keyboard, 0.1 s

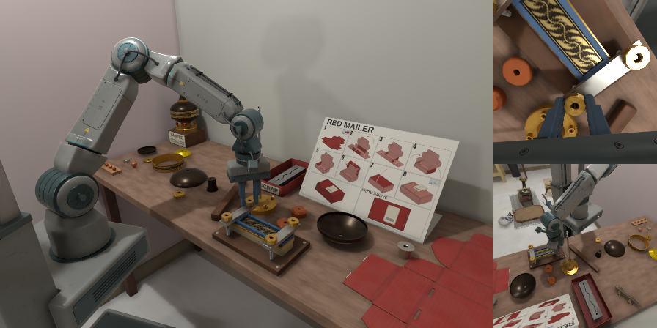R -5 445 758, 0 100 0, -97 0 -23, 26. Base. Camera 528, -1 40 92, 100 3 0

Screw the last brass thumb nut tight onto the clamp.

> z11
